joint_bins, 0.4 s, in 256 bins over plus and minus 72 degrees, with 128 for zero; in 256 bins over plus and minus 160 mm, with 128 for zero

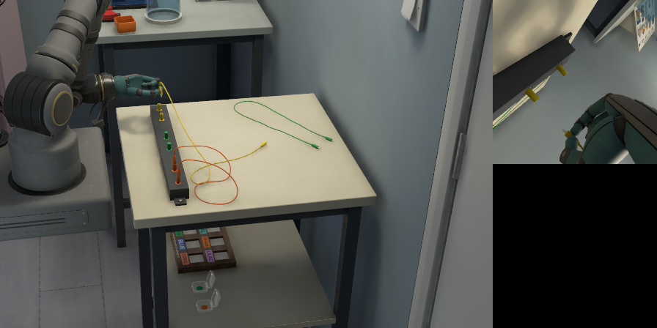R joints -55 50 26 121 61 -102 -109, 326 309 104, 86 -51 0, 51 86 0, 0, tips 15 31 90, 16 45 91, 6 37 53. Torso joints 530. Base. Camera 131 -1402 965, 19 83 -52, 98 -21 3

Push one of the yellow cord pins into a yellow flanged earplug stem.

128 128 128 128 128 128 128 2 128 128 128 128 128 128 128 128 128 128 128 128 128
